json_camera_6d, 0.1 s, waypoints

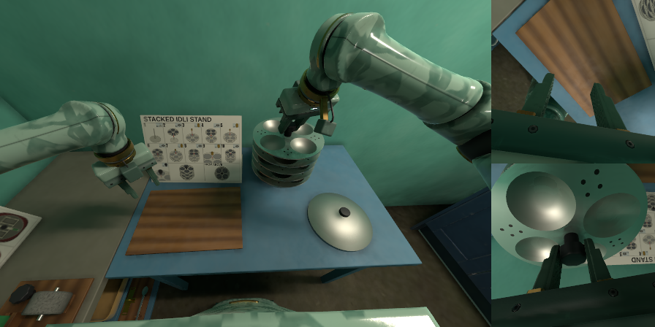R 114 -96 431, -13 33 93, -95 22 -21, 30. L -282 67 459, 0 68 74, 72 -51 47, 50. Base. Head -2 47. Camera 625, 0 -68 -73
{"right": {"position": [0.114, -0.096, 0.431], "rotation": [0.274, 0.918, -0.286, -0.953, 0.218, -0.212], "gripper": 0.030}, "left": {"position": [-0.282, 0.067, 0.459], "rotation": [-0.694, -0.531, 0.486, 0.720, -0.510, 0.471], "gripper": 0.050}, "base": [0.000, 0.000, 0.000], "head": [-0.034, 0.821]}

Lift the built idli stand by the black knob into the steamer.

{"right": {"position": [0.134, -0.147, 0.478], "rotation": [0.245, 0.927, -0.284, -0.962, 0.195, -0.193], "gripper": 0.000}, "left": {"position": [-0.282, 0.067, 0.458], "rotation": [-0.689, -0.532, 0.491, 0.724, -0.506, 0.468], "gripper": 0.050}, "base": [0.000, 0.000, 0.000], "head": [-0.040, 0.819]}
